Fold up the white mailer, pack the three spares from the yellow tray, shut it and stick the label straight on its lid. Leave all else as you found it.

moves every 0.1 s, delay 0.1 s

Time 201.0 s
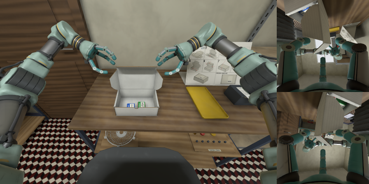C542 R528557370418554483499469405078t500453647i541524646m460523646e595542314 L462556372582555481502531595077t500547647i540476647m460477647e402548318 E501542

hold
R500500498 L501498497
hold
hold
hold
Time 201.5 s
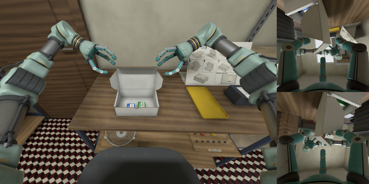C542 R528558370418555483499469405078t500453647i541524646m460523646e595542314 L463556372581555481502531595077t500547647i540476647m460477647e402548318 E501542

R492502494 L507504493500501500500
R485506490 L514509489500501499500
R480509488 L519513486
R479509488 L521513485e501524501
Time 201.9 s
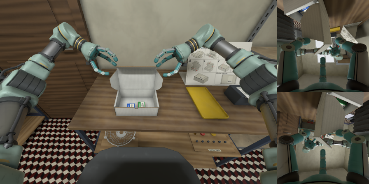C542 R524559368418555483499469405078t500453647i541524646m460523646e596544314 L466559370582554480503531595077t500547647i540476647m460477647e401552317 E501542

R479508490 L521510487
R480507491 L521508490
R486507492504499501500 L516507491504502500500i501501500
R492507492508497501500 L509507491509503499500
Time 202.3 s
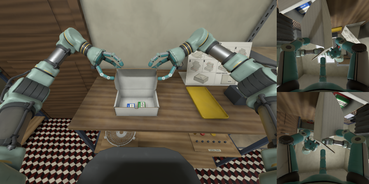C542 R518562366418555483499469405078t500453647i541524646m460523646e596546314 L472562367582554480503531595078t500547647i540476647m460477647e402557317 E501542

R497508491512496501500i500499501 L504508491512504499500
R498508490514496501500 L502509491513504498500
R498512490514496501500 L501512490514504498500
R499516490513497501500i499499500e512510493 L501516490513503499500
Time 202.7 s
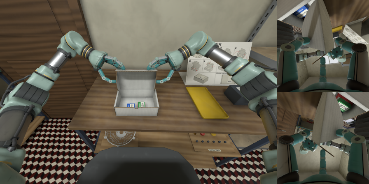C542 R517566363418556487504484401079t500453647i542524647m459524646e600550312 L473566364582556484508516598079t500547647i541477647m459476647e399562315 E501542

R499518492510497501500 L501518491511503499500
R499518493507498501500i499499500 L501518493
R499513495 L501513496i499500499m502500499
Rm502498501 Lm503501499
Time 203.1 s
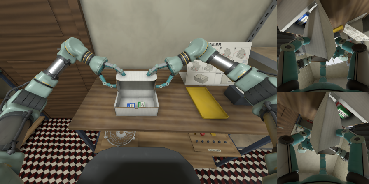C542 R517571362418556490507493401080t500453647i541523647m458525646e603552310 L474571362582556487511507599080t500547647i541477647m457476647e396567313 E501542

Rm503498501 L501503499501500500500
R499501499i499500500 L500501499m504502500
Rm504498500 Lm505502500
Li500501501
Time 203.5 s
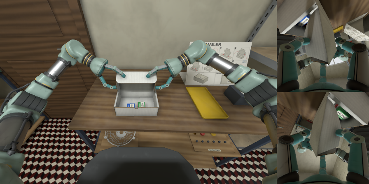C542 R516572361418556490507494400079t500453647i541523647m458524647e604554310 L474572362582556487511506599080t500547647i540476646m457476646e396568313 E501542

Rm504498500
Rm504498500 Lm506502501
R499501496503499499500 L500501496503501500500
R499504492508498499500i500499499m505498499 L501504492508502501500
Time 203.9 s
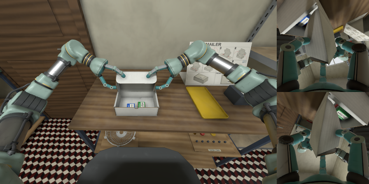C542 R516572361418556490508494400078t500453647i540524647m458524647e604554310 L474572362582556488511505599079t500547647i541476647m458476647e395568312 E501542

R499507487513497499500 L501507487512503501500m506501500
R499508485515496499500 L502508485515504501500
R499508484516496498500m504499500 L501509484516504501500m506501499
R500509485516496498500 L501510485517504502500
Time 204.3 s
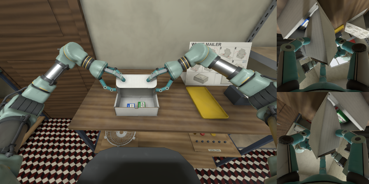C542 R516575357419558496512509401078t500453647i541523646m459523646e608556307 L474575358581558493515491598078t500547647i541477647m459477647e392571309 E501542

R499509486516496497500i500500501 L501510486516504503500
R500509487516496497500 L501510487516504503500
R499509488514497495500 L500510488514503505500
R501509488511499491500 L499509489511501509500i499500500
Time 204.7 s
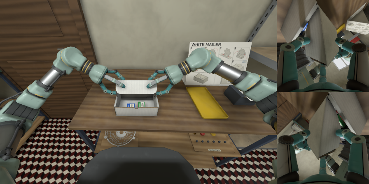C542 R516578354421561502516524404078t500453647i541524647m459523647e611557304 L474578354579561499520476595078t500547647i541477647m459476646e389573307 E501542

R501508489509501488500 L498509489509499512500
R501507489507502486500m504499500 L498508489508498514500
R501506490506502488500i499500500 L498507490506498512500
hold
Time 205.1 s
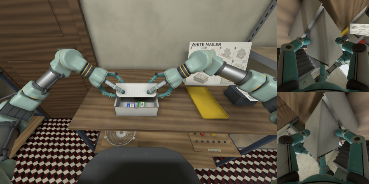C542 R517581350431571510520532407077t500453647i541523647m461523647e613552303 L473581351570571507523468592077t500547647i540477647m461476646e386571305 E501542

R501501497502501496500 L500501497502499504500
Rm501500500
Lm503501500
hold
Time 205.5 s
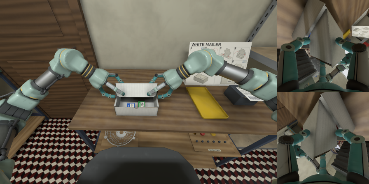C542 R517582350433574512520533408077t500453647i541523647m461523647e613551303 L473582350567574509523467592077t500547647i540477647m461477646e385570305 E501542

R499499498t500504500i496498500 L500500499t500496500i496502500m502501501
R499501497504500498500i494497499m506496499 L500501497504500501500t500495499i494503499m506504499
R499503495508501497500t500506499i492496499m508495499 L500503495508499503500t500494499i493504499m508505499
R499504493511502496500t500506499i493496499m509495499 L499505493511498504500t500494499i493504499m509506499
R499505492512502495500t500507499i494496499m508496499 L499506492512497505500t500493499i494504499m509505499e495505494
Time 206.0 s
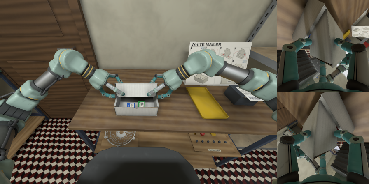C542 R517583349435574516520537409068t500456646i535521646m463521646e614551302 L473583350566574513524463590067t500543646i534480646m464479646e384571303 E501542

R499507492510502490500t500508499 L499507492510497510500i495503499e499498500
R499509493507503484500i496497499m505496499 L499508492508496516500t500493499i496502499m507504499
R499510493505504480500t500507499m505496499 L500509493506496521500t500493499i497502500
R500510492504505479500i496498499m505495499 L500510493505496521500m504504499
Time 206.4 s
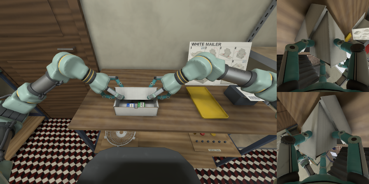C542 R517585347445579526523544413059t500460646i531517645m468519646e612546304 L473585348555580524526456586058t500540646i529483645m468481646e384567305 E501542

R500510492503505481500i498499500m503496499 L500510492503496519500t500496500i501499501m501503500
R500509492501505484500t500503500i500501501m500497500 L500510492501496515500t500498500i503498501m499503500
R500509492499504487500t500502500i502502501m499498500 L500509492499496512500i504498501
R500509492497503490500t500501500i503502501m498498500 L500509492497496510500t500499500m499502500
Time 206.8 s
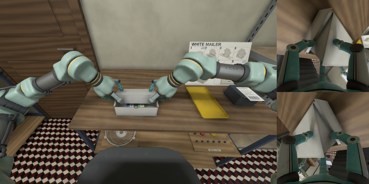C542 R517589345464588531527542413056t500461646i529517645m469519646e605539308 L472589346537588529531459586058t500540646i529483646m468481646e388561309 E501542

R500509492490502493500 L500508492490497507500i503499500
R500508491483501496500t500501500i503502501m499498500 L500508491483499504500i502499500m500502500
R500507492479501499500i503506501 L500507493479500502500m500501500
R500507494477500500500 L501506494477500500500i501499500
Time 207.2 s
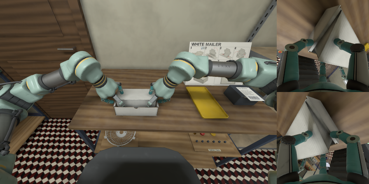C541 R517591343471593524529532410059t500459646i530512644m466520647e602538310 L472591343530593523531468589063t500542647i532482646m467480647e391559311 E501542

R499507495478500501500i504509503m502498500 L501506496478500500500
R498507496480500502500 L501506497480500500500
R498507496486500502500t500497500i511510504m498500500 L501504497485500500500t500495499
Ri513513505 Lt500498500i502499501m499500500
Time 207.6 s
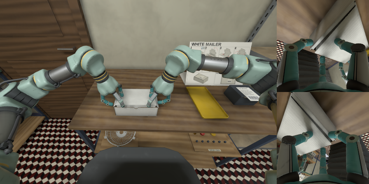C542 R518592341471596501528509404056t500460646i528509643m467520647e598539312 L472592342530596501531490595064t500543647i533481646m466480647e394558314 E501542

R498508496495500501500i514514505 L501507496t500498500i503498500m497498500
Rt500498501i514519505
Rt500498501i516521504 Lt500496501i502499500m498499500
Ri517523504 Lt500495501
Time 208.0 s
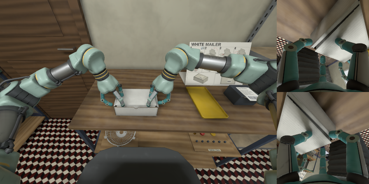C541 R517592341471596498528506404059t500459646i529510643m464521647e598539313 L472592342530595498530493595069t500545646i536479646m464479647e395558314 E501542

R499506496t500497501i519525504 L501505497t500494501
R500503496i521524504 L501501497496501501500
R500499495t500498501i522525504 L501497496t500493500
R500495495i501501500 L501494495
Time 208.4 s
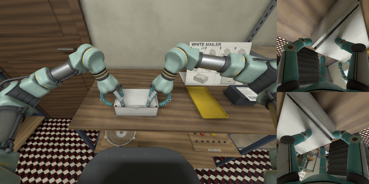C541 R517591341471596497528505404077t500456646i545531648m464521647e598539313 L472592342530595497531493595070t500545647i536479647m464479647e395557314 E501542

R500492495t500501501i490490499 L501492494t500492500
R499491495i488488499 L501491494
R499491496t500502500i493492499 L501491495t500500499
Rt500501499i496496499 Lt500504500
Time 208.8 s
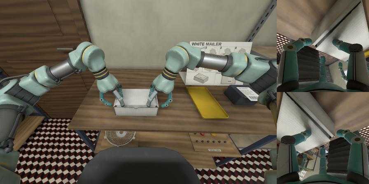C542 R517590339471595495528504404071t500457648i539524647m464521647e598537312 L472590340529596494531496595065t500537647i536479647m464479647e395556314 E501542

Rt500501499
R500498499i499499500 Lt500503500
hold
hold
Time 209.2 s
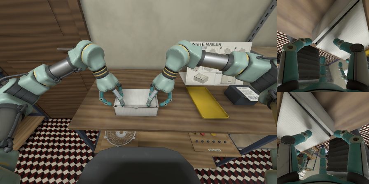C542 R517589339470595495528504404068t500458647i536521646m464521647e598537312 L472589340529596494531496595068t500542647i536479647m464479647e395556314 E501542

R500499499
R500499500 L500498500
hold
R500499500
L500499499
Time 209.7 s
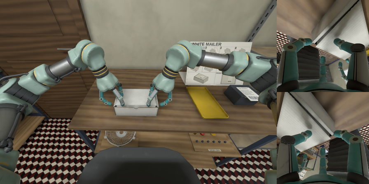C542 R517589339470595495528504404068t500458647i536521647m464521647e598537312 L472589340529596494531496595068t500542647i536479647m464479647e395555314 E501542

hold
L500499499501499500500
hold
hold
L500499499500500500500
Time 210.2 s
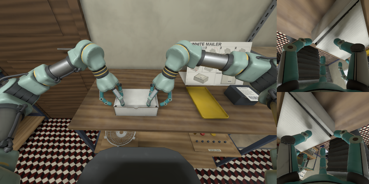C542 R517589339470595495528504404068t500458647i536521647m464521647e598537312 L472589340529596495531496595068t500542647i536479647m464479647e395555314 E501542

hold
hold
R501498499
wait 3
R496500501 L505499501
R491501503 L509500504
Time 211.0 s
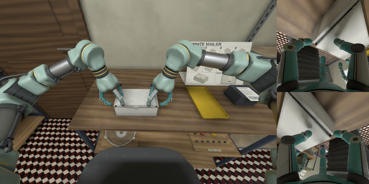C542 R517589339470595495528504404068t500458647i536521647m464521647e598537312 L472589340529596495531496595068t500542647i536479647m464479647e396555314 E501542

R488501504 L511500505
R489500504 L510500504
R492499502 L508500501
R494499500 L506499500
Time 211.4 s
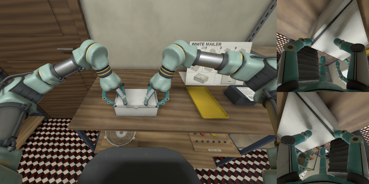C542 R514589341470595495528504404068t500458647i536521647m464521647e595537314 L475589342529596494531496595068t500542647i536479647m464479647e399555316 E501542

hold
hold
R500497499 L500496499
R500494500 L500494499
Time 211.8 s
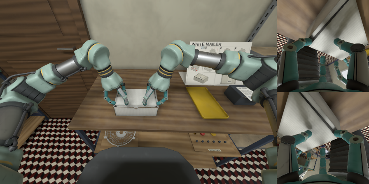C542 R513589341470595495528504404068t500458647i537521647m464521647e594537314 L476589342529596495531496595068t500542647i536479647m464479647e399555316 E501542

R500491500 L500491500
R500490500 L500491500
L500492500
hold
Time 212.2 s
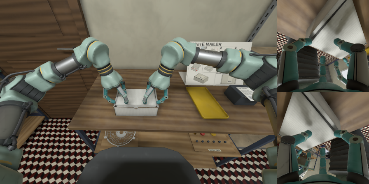C542 R513587341470595495528504404068t500458647i537521647m464521647e594536314 L476587342529596495531496595068t500542647i536479647m464479647e400554316 E501542

R500498499
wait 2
R502501499 L498502498500501500500
R503504498501500499500 L496504498
R503507498 L495507497
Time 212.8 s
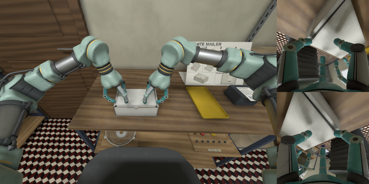C542 R513587341470595495528504404068t500458647i537521647m464521647e594536314 L476587342529596494531496595068t500542647i536479647m464479647e399554316 E501542

R502507498 L497507497
R499505498 L501506498
R497502498 L504503499
R495500499 L505501499
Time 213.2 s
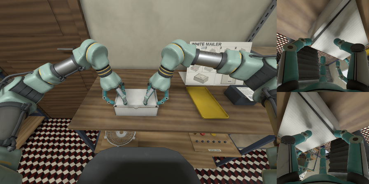C542 R514589341471596496528504404068t500458647i537521647m464521647e594537314 L475589342529596494532496595068t500542647i536479647m464479647e399555316 E501542

R495499499 L505499499
hold
hold
Ri497499500
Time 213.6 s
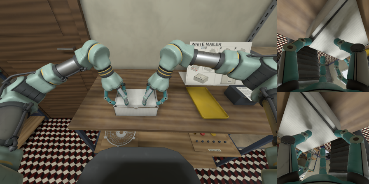C542 R512589341471596496528504404069t500458647i539522647m464521647e593537315 L477589342529596494532496595068t500542647i537479647m464479647e400555317 E501542

Li499500500
Ri496499500
hold
R498500499i495499500 L502499499
R497500499i495498500 L503500498
R496500499 L504500498
Ri494498500 Li498501500
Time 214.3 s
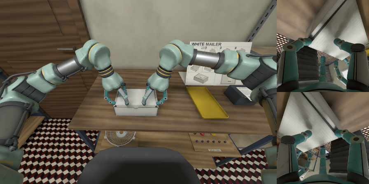C542 R512589341472596496528504404069t500458647i539522647m464521647e593537315 L477589342529596494532496595069t500542647i538479647m464479647e400555317 E501542

Ri493498499 L502500499i497501500
Ri492497499 Li496501500
Ri491497499 Li495501500
Li494501500
Ri490496499
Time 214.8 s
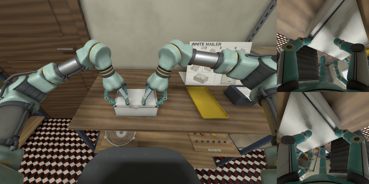C542 R512589341472596496528504404070t500458647i540522647m464521647e592536315 L477589342528596494532496595069t500542647i539478646m464479647e400555317 E501542

R498498499i489496499 L501498499
R498496499 L502496499i493502500
R498494499i488496499 L502494499
R498492499i489495499 L502493500i492503500
R498491500i489495499 L501491500i490503499
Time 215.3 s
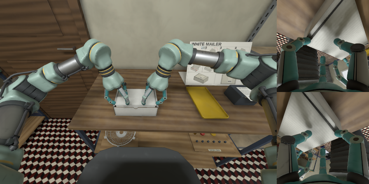C542 R512588341472596496528504404069t500458647i537522647m464521647e592536315 L478588342528596494532496595070t500542647i540477647m464479647e401555317 E501542

R499492500 L501491500
Ri490496498 Li491503499
R499496499 Li490504499
Ri491496498 Li490504498
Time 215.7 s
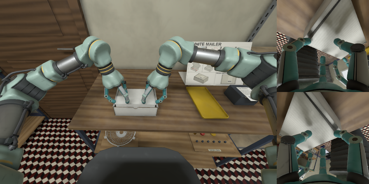C542 R512586342472596496528504404067t500458647i536521647m464521647e592535315 L478586342529596494532496595069t500542647i538477647m464479647e401553317 E501542

hold
Li490505498
Li489505498
R505497498503499504500 L495497497503501496500
R516495496508497509500i491496497 L482495495508503491500
R523495493513495513500 L474495493512505487500i489505498
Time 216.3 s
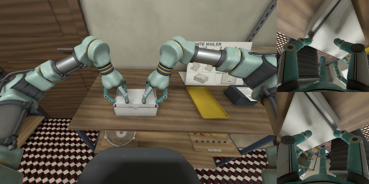C542 R512586341470595497529506404066t500458647i534520647m464521647e593535314 L477586342530595495532494594067t500542647i535479647m464479647e400553317 E501542

R521498491516494514500i498499499 L476498492515507485500i495503499
R515502491517493514500i506502502 L484502492517508485500i505498501
R510505492517492514500i508503502 L489505492517508485500i508497501
R509506493517492514500 L491506492517508486500i508497501
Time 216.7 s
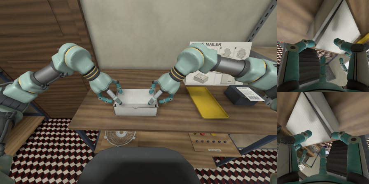C542 R518586340453588512533530411065t500458647i533519646m464521647e610543305 L470586340548587510537470588064t500542647i532481646m464479647e384563306 E501542

R508506492518492514500 L492507492517508486500
R508507491518492514500 L493507492518508486500
R506508491518492514500i501501500 L494508492518508485500
R504510492517492514500 L496510492517508485500
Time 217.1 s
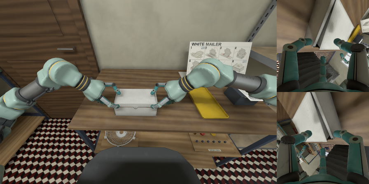C542 R521588338439575524535553422067t500458647i536520646m464521647e620553295 L468589338562575521538447576067t500542647i536479646m464479647e375572294 E501542

R501513492517491514500 L499513492517508485500
R497512493514492512500 L502512493514507488500
R494508495509495508500 L506508495
R492503497 L508503497
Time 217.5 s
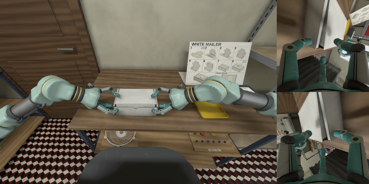C542 R520592336428563529533568435068t500458647i536521646m464521647e625560289 L468592337574562526535432564068t500542647i536479646m464479647e371579285 E501542

R491500499 L509500499
R493500499 L507499499
R495499499
hold
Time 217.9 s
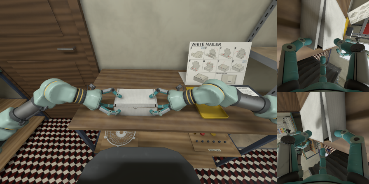C542 R518592336427561530532570437069t500458647i539522646m464521647e625562289 L470592337574561527535430562069t500542647i538478646m464479647e371581285 E501542

Ri497498501
Ri496498501 Li497501500
Li496502500
Ri495497501
R497497502497500501500 L502497502497501499500
R497493505494500501500i494497500 L502493505494501499500i495502501
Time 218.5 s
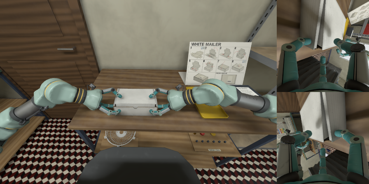C541 R518592336427561530532570436069t500458647i539522647m464521647e624562289 L470592337574561527535430563069t500542647i539478646m464479647e372581285 E501542

R497487510489500501500 L503487510489501499500
R498482513485499501500i493496499 L503482513485500500500i493504500
R498478517482499501500i493495499 L503479516482500500500
R498477519480499501500 L503477519480500500500i492506499
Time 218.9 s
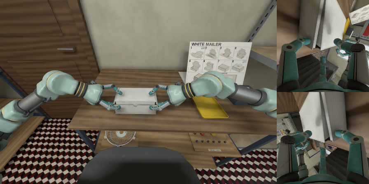C542 R518588340427565521532559426070t500458647i539523647m464521647e621559293 L471588341574565518535440572070t500542647i540476647m464479647e375578292 E501542

R498477521480499501500i492494499 L502477521479501499500i491506499
R498477523479500501500 L502478523479501499500
R498479523480500501500i491494499 L503480523480501499500i490506499
R498481522481500502500 L503482522481500500500i490506498
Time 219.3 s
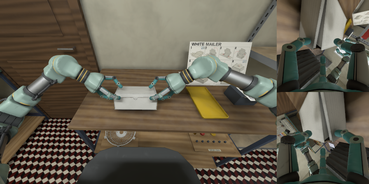C542 R518582347427568505532541414069t500458647i539522647m464521647e615554300 L470582348574567502535459584070t500542647i539478647m464479647e382571301 E501542

R497484521482500502500i490494498 L503485521482500500500i490506498
R497487520483500502500 L503487519483500500500i490506498
R497488519484499501500 L504488519484500499500i490506498
R497489519485499501500i490494498 L504489519485500499500
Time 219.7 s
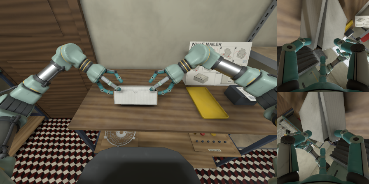C542 R518578354426567492531523408069t500458647i538521646m464521647e607552307 L470578355573567488535477591069t500542647i538478647m464479647e389565309 E501542

R497490519485500501500 L504491520485500499500i489506498
R497492519485500502500i490494499 L504492520485500499500
R497493518486500502500i489495499 L504493518486500499500
R497494517487500502500 L504494517487500499500
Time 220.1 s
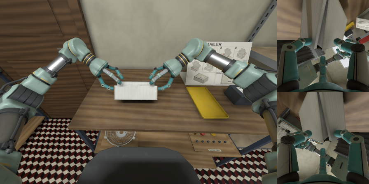C542 R519575361426565480532508405068t500458647i537521646m464521647e599549313 L471575361573564477535492593068t500542647i537479646m464479647e397560315 E501542

R496495515488500501500 L504495515488500499500i489506499
R496495512490500501500 L504496512490500499500
R496496507493500501500i491494499 L504496507
Ri491493499 L504497503497500499500i490507499
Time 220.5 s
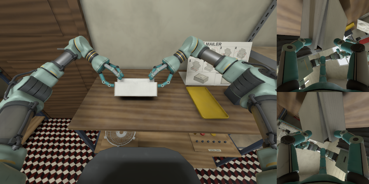C542 R519574365426562473532496405068t500458647i536522646m464521647e591547317 L471574366573561470535504593068t500542647i536478646m464479647e404555319 E501542

R496497499
hold
hold
hold
R496500488507500502500 L504500488507500499500i489508499
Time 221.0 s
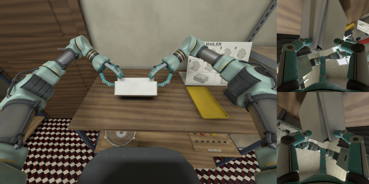C542 R519574366426562472532495405068t500458647i537521646m464521647e590547317 L471574367573561469536505593068t500542647i537478646m464479647e405555319 E501542

R496502478514500501500i490493499 L504502477514500499500
R496504468520500501500 L503504468520500498500
R495505464523500501500e544510473 L503506464522500498500
R495508463524500502500 L503508464524500498500
